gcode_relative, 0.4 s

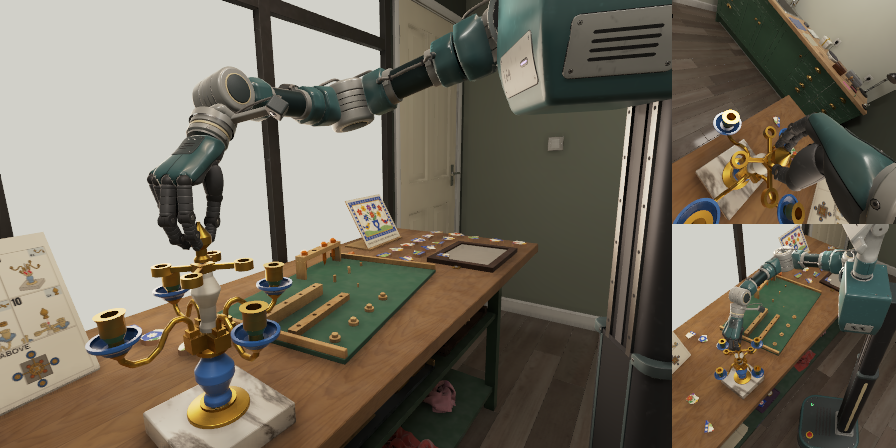R 523 108 296, 0 0 -100, 16 99 0, 22, tips 14 27 124, 24 64 126, 7 65 125, -10 42 56, -22 42 51. Base. Camera 248 552 399, 19 -96 -19, -98 -18 -4

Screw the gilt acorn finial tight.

G91 G1 X-0.6 Y0.3 Z-1.1 A-0.2 B-0.1 C-36.9 S7.4
